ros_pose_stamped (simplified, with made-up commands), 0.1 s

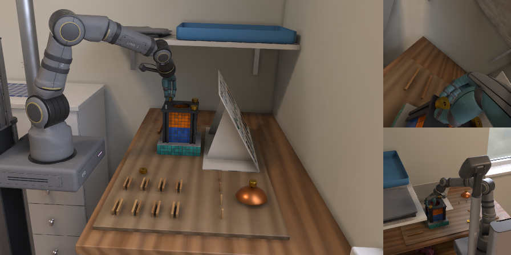R 404 282 996, 0 0 -100, 27 96 0, 18, tips 12 23 104, 20 53 105, 6 55 105. Base. Camera 579 -1007 1344, -6 94 -34, 100 8 3
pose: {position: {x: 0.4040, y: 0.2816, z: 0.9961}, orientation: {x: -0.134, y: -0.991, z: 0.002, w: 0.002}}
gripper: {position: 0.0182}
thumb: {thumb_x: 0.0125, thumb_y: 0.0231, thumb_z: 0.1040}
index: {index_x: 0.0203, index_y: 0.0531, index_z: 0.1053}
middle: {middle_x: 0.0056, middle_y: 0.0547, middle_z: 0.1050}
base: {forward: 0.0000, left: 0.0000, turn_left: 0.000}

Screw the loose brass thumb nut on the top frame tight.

pose: {position: {x: 0.4045, y: 0.2809, z: 0.9969}, orientation: {x: -0.370, y: -0.929, z: 0.000, w: 0.001}}
gripper: {position: 0.0033}
thumb: {thumb_x: 0.0140, thumb_y: 0.0328, thumb_z: 0.1017}
index: {index_x: 0.0192, index_y: 0.0476, index_z: 0.1037}
middle: {middle_x: 0.0052, middle_y: 0.0498, middle_z: 0.1032}
base: {forward: 0.0001, left: -0.0001, turn_left: 0.000}
